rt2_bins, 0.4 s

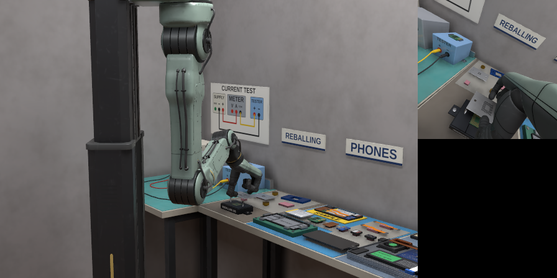R 248 430 49, -10 14 -99, 81 58 0, 28, tips 22 24 129, 22 88 131, 8 53 78, -13 51 69. Base. Camera 185 -1596 578, -3 99 -16, 100 3 -1

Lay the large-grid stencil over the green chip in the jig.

0 114 125 125 126 125 128 227 128 128 128 128 128 128 128 128 128 128 128 128 128 128 128
